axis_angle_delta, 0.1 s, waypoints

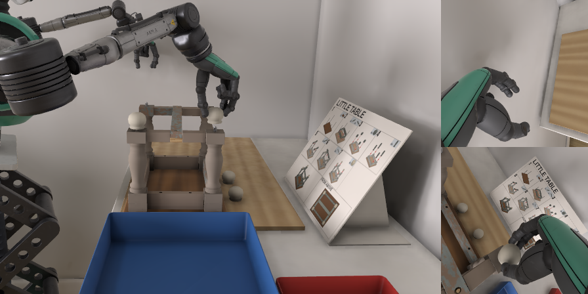R 485 -313 274, 1 1 -100, 98 19 1, 32, tips 16 22 125, 22 70 126, 4 69 126, -10 40 66, -21 39 60. L 539 446 302, 0 -1 -100, -94 -34 0, 53, tips 15 -12 125, 24 -80 126, 6 -81 126, -10 -40 66, -22 -39 60. Base. Camera 83 -1178 459, 42 87 -27, 90 -43 4

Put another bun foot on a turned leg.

right position: 0.2 -0.1 -0.6; rotation: -0.03 0.25 -0.97 0.6; gripper: 1.8; thumb: 0.0 1.6 -0.4; index: -0.1 -0.8 -0.1; middle: 0.1 -0.7 -0.2; ring: 0.0 0.0 0.0; little: 0.0 0.0 -0.1
left position: 0.0 0.0 0.0; rotation: 0.88 -0.31 -0.37 0.2; thumb: 0.0 0.0 0.0; index: 0.0 0.0 0.0; middle: 0.0 0.0 0.0; ring: 0.0 0.0 0.1; little: 0.1 0.0 0.0
base: 0.0 0.0 0.0
